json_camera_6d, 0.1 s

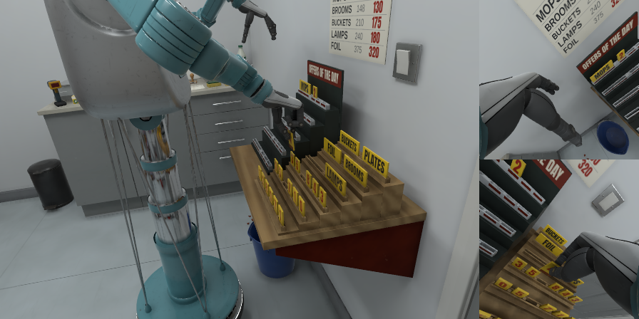R 142 -69 836, 22 88 43, 97 -23 -2, 0, tips 15 36 125, 17 50 125, 6 43 67. L 74 -467 1176, 9 90 42, -98 15 -11, 96, tips 15 12 123, 21 -106 124, 4 -106 125. Base. Camera 479, -9 -90 -42
{"right": {"position": [0.142, -0.069, 0.836], "rotation": [-0.079, -0.420, 0.904, 0.972, -0.233, -0.023], "gripper": 0.000, "thumb": [0.015, 0.036, 0.125], "index": [0.017, 0.050, 0.125], "middle": [0.006, 0.043, 0.067]}, "left": {"position": [0.074, -0.467, 1.176], "rotation": [0.160, 0.406, -0.900, -0.983, 0.149, -0.108], "gripper": 0.096, "thumb": [0.015, 0.012, 0.123], "index": [0.021, -0.106, 0.124], "middle": [0.004, -0.106, 0.125]}, "base": [0.000, 0.000, 0.000]}

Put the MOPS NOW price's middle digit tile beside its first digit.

{"right": {"position": [0.161, -0.114, 0.855], "rotation": [-0.078, -0.420, 0.904, 0.971, -0.236, -0.025], "gripper": 0.000, "thumb": [0.016, 0.045, 0.122], "index": [0.017, 0.048, 0.124], "middle": [0.006, 0.043, 0.065]}, "left": {"position": [0.074, -0.467, 1.176], "rotation": [0.160, 0.405, -0.900, -0.983, 0.149, -0.108], "gripper": 0.096, "thumb": [0.015, 0.012, 0.123], "index": [0.021, -0.106, 0.124], "middle": [0.004, -0.106, 0.125]}, "base": [0.000, 0.000, 0.000]}
